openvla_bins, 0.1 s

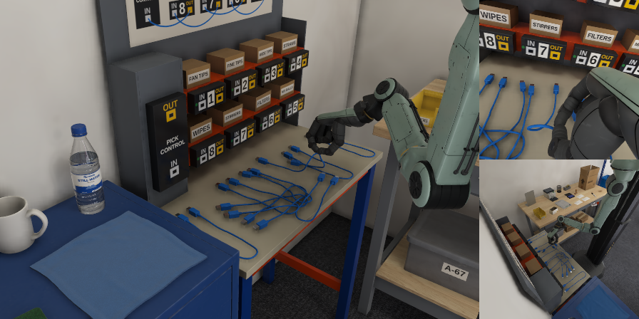R 226 -18 1317, -37 90 23, -61 -42 67, 0, tips 22 47 129, 26 62 132, 8 54 76, -14 52 67. Base. Camera 714, 2 -88 -48

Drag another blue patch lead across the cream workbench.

135 142 128 128 128 127 0 128 127 129 128 129 129 128 128 128 128 128 128 128 128 128
